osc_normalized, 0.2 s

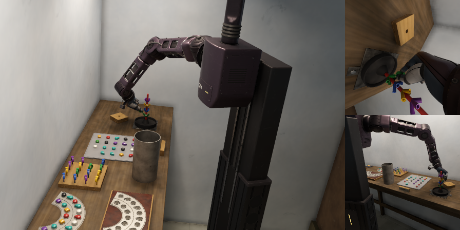R 195 -584 931, -82 5 -57, 24 -88 -42, 0, tips 12 34 105, 14 43 105, 5 36 58, -8 34 51, -18 33 46. Base. Camera 683 1199 1740, -32 -86 -41, -95 31 10

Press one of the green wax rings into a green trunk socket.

[0.000, 0.004, -0.004, 0.000, 0.000, 0.000, 1.00, 0.000, 0.000, 0.000, 0.000, 0.000, 0.000, 0.000, 0.000, 0.000, 0.000, 0.000, 0.000, 0.000, 0.000, 0.000, 0.000, 0.000, 0.000]
